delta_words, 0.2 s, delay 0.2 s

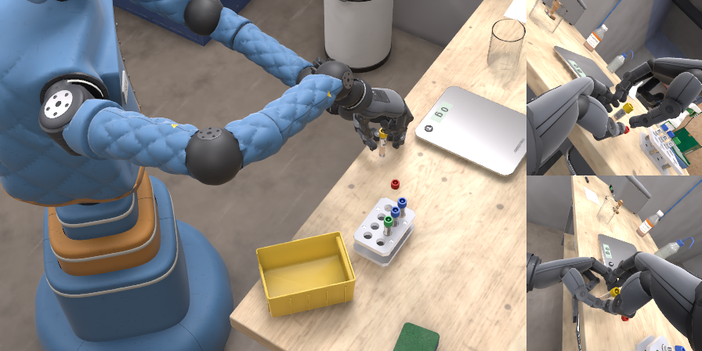R 141 1332 1161, 1 100 0, 96 -1 29, 37, tips 16 20 123, 26 73 125, 6 74 125, -13 40 67. L 147 1368 1160, 19 10 -98, -98 0 -19, 31, tips 17 -23 124, 26 -71 124, 6 -71 124, -13 -40 66. Camera 1409, -6 78 62, 100 7 0

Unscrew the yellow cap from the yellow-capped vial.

R right 5 up 1 near 3 cw 18 close 1t500499500i500500500m500500500r500500500 L left 1 down 1 away 2 tipaway 0 close 11t500491499i500504500m500505500r500500500
